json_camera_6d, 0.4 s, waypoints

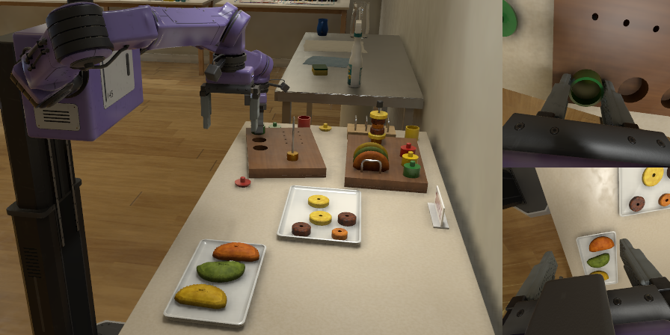R -45 -96 1231, 0 92 39, 99 7 -15, 94. L 24 -134 1875, 0 92 39, 2 39 -92, 45. Base. Camera 649, 1 -92 -39
{"right": {"position": [-0.045, -0.096, 1.231], "rotation": [0.169, -0.382, 0.909, 0.986, 0.069, -0.155], "gripper": 0.094}, "left": {"position": [0.024, -0.134, 1.875], "rotation": [1.000, -0.011, 0.014, 0.017, 0.386, -0.922], "gripper": 0.045}, "base": [0.000, 0.000, 0.000]}

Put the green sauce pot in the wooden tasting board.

{"right": {"position": [-0.045, -0.096, 1.230], "rotation": [0.169, -0.382, 0.909, 0.986, 0.069, -0.155], "gripper": 0.094}, "left": {"position": [0.024, -0.131, 1.876], "rotation": [1.000, -0.011, 0.014, 0.017, 0.386, -0.922], "gripper": 0.056}, "base": [0.000, 0.000, 0.000]}
